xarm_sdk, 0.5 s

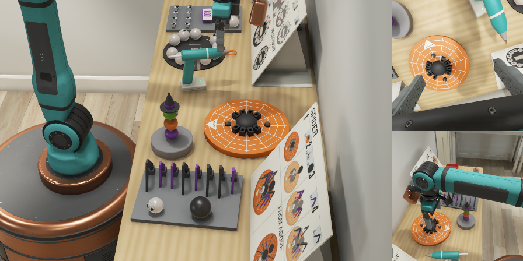R 593 -28 1058, 0 0 -100, 0 100 0, 110. Camera 798 -1572 2042, -14 75 -65, 99 16 -3
arm.set_servo_cartesian([593.0, -27.9, 1057.9, 180.0, 0.0, 180.0])
arm.set_gripper_position(850)

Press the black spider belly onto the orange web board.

arm.set_servo_cartesian([592.8, -42.6, 1056.8, 180.0, 2.5, 180.0])
arm.set_gripper_position(529)
